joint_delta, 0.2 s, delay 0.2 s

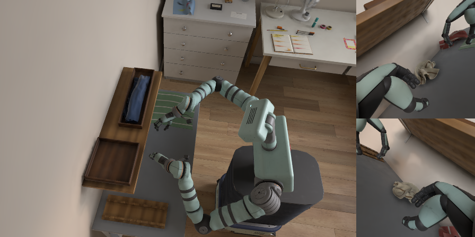R joints 77 64 -41 111 69 -63 63, 651 -118 879, 29 28 -91, 85 35 38, 32, tips 13 17 104, 18 62 105, 3 62 105. L joints 69 34 -17 110 67 -97 61, 642 69 888, 26 -28 -92, -87 34 -35, 32, tips 13 -17 104, 17 -62 105, 4 -62 105. Torso joints 85. Base. Camera 522 623 2111, 3 -55 -83, -99 -11 4

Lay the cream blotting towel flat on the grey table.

R482453493433457621348501t500499500i500500500m500500500 L500500500500500500501501t500500500i500500500m499500500 B500500500
